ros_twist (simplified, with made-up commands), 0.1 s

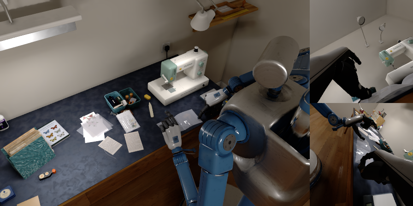R 472 -209 23, 3 5 -100, 42 91 6, 0, tips 46 110 134, 40 151 174, 8 57 91, -14 53 84, -31 54 77. L 545 116 94, 97 -21 -15, -14 2 -99, 76, tips 18 2 176, 21 -127 178, 9 -62 106, -14 -57 94, -30 -55 84. Camera -284 831 1328, 57 -42 -70, -57 -82 3

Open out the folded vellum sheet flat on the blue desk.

right_twist: {linear: {x: 0.111, y: 0.137, z: 0.020}, angular: {x: 0.00, y: 0.00, z: 0.00}}
right_gripper: {position: 0.000}
right_thumb: {thumb_x: 0.000, thumb_y: 0.000, thumb_z: 0.000}
right_index: {index_x: 0.003, index_y: 0.017, index_z: -0.006}
right_middle: {middle_x: 0.000, middle_y: 0.000, middle_z: 0.000}
right_ring: {ring_x: 0.000, ring_y: 0.000, ring_z: 0.000}
right_little: {little_x: 0.000, little_y: 0.000, little_z: 0.000}
left_twist: {linear: {x: 0.064, y: -0.177, z: 0.020}, angular: {x: 0.00, y: 0.00, z: 0.00}}
left_gripper: {position: 0.070}
left_thumb: {thumb_x: 0.017, thumb_y: -0.029, thumb_z: 0.006}
left_index: {index_x: 0.000, index_y: 0.000, index_z: 0.000}
left_middle: {middle_x: 0.000, middle_y: 0.000, middle_z: 0.000}
left_ring: {ring_x: 0.000, ring_y: 0.000, ring_z: 0.000}
left_little: {little_x: 0.000, little_y: 0.000, little_z: 0.000}
